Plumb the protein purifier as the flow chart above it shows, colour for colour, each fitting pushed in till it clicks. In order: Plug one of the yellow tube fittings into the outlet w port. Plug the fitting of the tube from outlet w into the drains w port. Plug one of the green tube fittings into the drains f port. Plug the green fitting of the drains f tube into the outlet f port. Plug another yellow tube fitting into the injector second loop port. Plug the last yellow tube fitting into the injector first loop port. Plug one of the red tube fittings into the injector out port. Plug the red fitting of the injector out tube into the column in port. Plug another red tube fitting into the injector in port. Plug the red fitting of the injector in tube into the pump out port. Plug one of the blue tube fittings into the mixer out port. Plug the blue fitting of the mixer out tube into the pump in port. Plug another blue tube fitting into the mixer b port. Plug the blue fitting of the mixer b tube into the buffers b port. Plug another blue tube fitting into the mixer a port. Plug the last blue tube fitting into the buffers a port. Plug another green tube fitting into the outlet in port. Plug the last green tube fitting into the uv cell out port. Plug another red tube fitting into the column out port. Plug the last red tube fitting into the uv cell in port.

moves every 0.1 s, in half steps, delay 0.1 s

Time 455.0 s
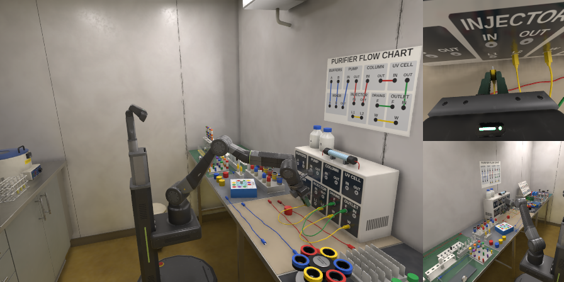C514 R616659541548587513527499404013e509585580

R516502502
R520502503
R519496505
R517496507
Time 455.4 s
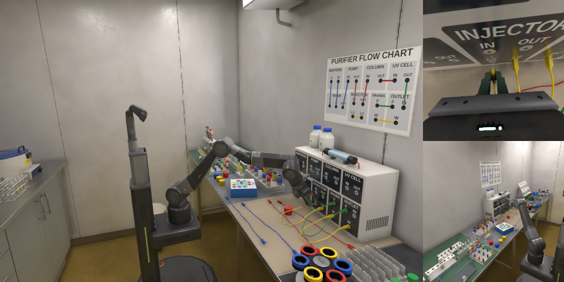C514 R620659542548587513526500403013e512588579

R515498506501502498500
R513498506
R511496505
R515496506
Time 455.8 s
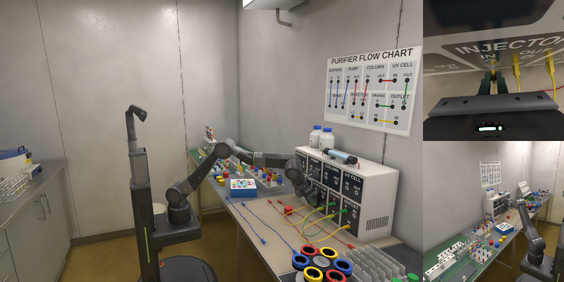C514 R622660542548587513525501403013e514590580

R519498505499500496500
R521498506500500494500
R523498506
R523498506502500494500
